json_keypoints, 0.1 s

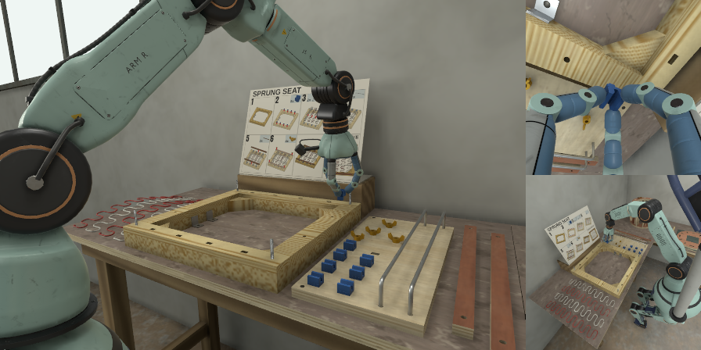R 578 -158 91, 18 0 -98, 98 -1 18, 19, tips 0 -17 145, 16 8 146, -16 8 146. Base. Camera -200 -458 283, 81 56 -18, 56 -83 -4
{"arm": {"points": [556.5, -157.9, 208.7, 558.9, -158.0, 87.1, 597.1, -158.2, 94.1], "thumb": [0.0, -16.7, 145.3], "index": [15.7, 8.4, 145.8], "middle": [-15.7, 8.4, 145.8]}, "base": [0.0, 0.0, 0.000]}

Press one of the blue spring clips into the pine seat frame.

{"arm": {"points": [595.4, -123.8, 207.5, 605.7, -123.7, 87.4, 629.6, -123.8, 91.9], "thumb": [0.0, -5.0, 139.6], "index": [-3.3, 0.3, 135.8], "middle": [3.3, 0.3, 135.8]}, "base": [-0.2, 0.1, 0.000]}
